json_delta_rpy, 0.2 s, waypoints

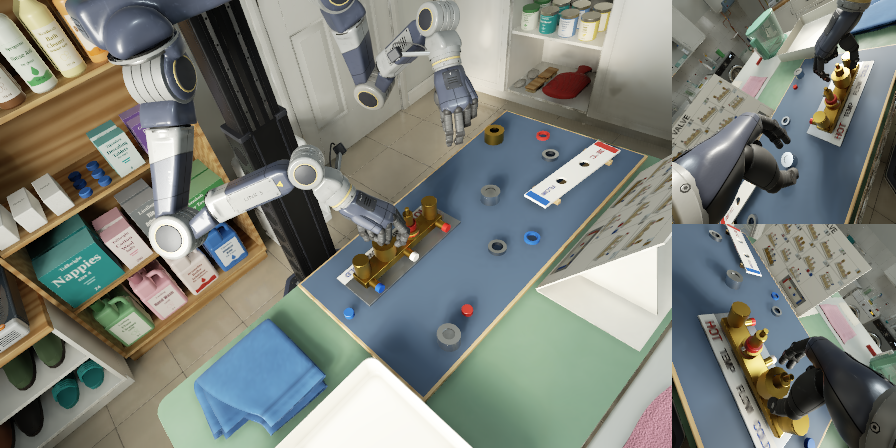R 413 -39 96, 0 -1 -100, 85 53 -1, 53, tips 15 13 125, 24 81 126, 6 81 125, -10 40 63, -21 39 57. L 383 224 189, 1 0 -100, -82 57 -1, 38, tips 15 -20 124, 24 -73 125, 6 -74 125, -10 -41 66, -21 -39 59. Base. Camera 893 -388 780, -62 33 -71, 64 73 -22

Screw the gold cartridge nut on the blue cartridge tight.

{"right": {"position": {"x": -0.7, "y": -0.5, "z": -0.6}, "rotation": {"roll": 0.5, "pitch": 0.1, "yaw": 25.5}, "thumb": {"thumb_x": 0.0, "thumb_y": 0.6, "thumb_z": 0.0}, "index": {"index_x": 0.0, "index_y": -0.2, "index_z": 0.0}, "middle": {"middle_x": 0.0, "middle_y": 0.0, "middle_z": -0.1}, "ring": {"ring_x": 0.0, "ring_y": 0.0, "ring_z": 2.0}, "little": {"little_x": 0.0, "little_y": 0.0, "little_z": 2.0}}, "left": {"position": {"x": 0.5, "y": 0.0, "z": -0.2}, "rotation": {"roll": -0.1, "pitch": 0.0, "yaw": 0.0}, "thumb": {"thumb_x": 0.0, "thumb_y": 0.6, "thumb_z": 0.0}, "index": {"index_x": 0.0, "index_y": 0.2, "index_z": 0.0}, "middle": {"middle_x": 0.0, "middle_y": -0.9, "middle_z": 0.3}, "ring": {"ring_x": -0.1, "ring_y": 0.1, "ring_z": -0.3}, "little": {"little_x": 0.0, "little_y": 0.2, "little_z": 0.6}}, "base": {"forward": 0.0, "left": -0.1, "turn_left": 0.0}}
